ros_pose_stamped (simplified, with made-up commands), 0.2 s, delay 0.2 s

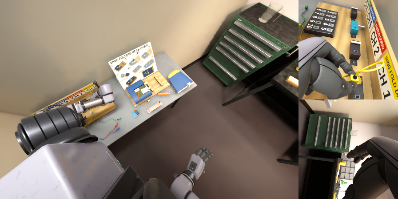R 343 -266 205, 60 -62 -51, 78 60 17, 96, tips 15 -12 123, 26 105 124, 5 106 125, -16 106 122, -40 102 103. L 114 615 101, 7 71 -70, 97 11 21, 0, tips 15 -36 124, 21 -57 127, 5 -45 63, -12 -43 56, -28 -40 51. Base. Head 46 69. Camera 199 40 873, 25 26 -93, 72 -70 0
right_pose: {position: {x: 0.3428, y: -0.2664, z: 0.2048}, orientation: {x: 0.420, y: 0.761, z: -0.146, w: 0.472}}
right_gripper: {position: 0.0960}
right_thumb: {thumb_x: 0.0150, thumb_y: -0.0121, thumb_z: 0.1231}
right_index: {index_x: 0.0259, index_y: 0.1054, index_z: 0.1244}
right_middle: {middle_x: 0.0050, middle_y: 0.1064, middle_z: 0.1253}
right_ring: {ring_x: -0.0161, ring_y: 0.1062, ring_z: 0.1217}
right_little: {little_x: -0.0397, little_y: 0.1020, little_z: 0.1032}
left_pose: {position: {x: 0.1138, y: 0.6150, z: 0.1007}, orientation: {x: -0.583, y: -0.714, z: -0.322, w: 0.215}}
left_gripper: {position: 0.0002}
left_thumb: {thumb_x: 0.0152, thumb_y: -0.0362, thumb_z: 0.1244}
left_index: {index_x: 0.0213, index_y: -0.0575, index_z: 0.1267}
left_middle: {middle_x: 0.0050, middle_y: -0.0453, middle_z: 0.0626}
left_ring: {ring_x: -0.0118, ring_y: -0.0428, ring_z: 0.0556}
left_little: {little_x: -0.0277, little_y: -0.0398, little_z: 0.0510}
base: {forward: 0.0000, left: 0.0000, turn_left: 0.000}
head: {pan: 0.801, tilt: 1.198}

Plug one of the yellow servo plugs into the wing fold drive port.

right_ring: {ring_x: -0.0161, ring_y: 0.1062, ring_z: 0.1218}
left_pose: {position: {x: 0.1165, y: 0.6178, z: 0.0977}, orientation: {x: -0.585, y: -0.713, z: -0.319, w: 0.219}}
left_gripper: {position: 0.0000}
left_thumb: {thumb_x: 0.0180, thumb_y: -0.0453, thumb_z: 0.1219}
left_index: {index_x: 0.0203, index_y: -0.0471, index_z: 0.1233}
left_middle: {middle_x: 0.0050, middle_y: -0.0445, middle_z: 0.0635}
left_ring: {ring_x: -0.0118, ring_y: -0.0428, ring_z: 0.0565}
left_little: {little_x: -0.0273, little_y: -0.0391, little_z: 0.0515}
base: {forward: 0.0001, left: 0.0000, turn_left: 0.000}
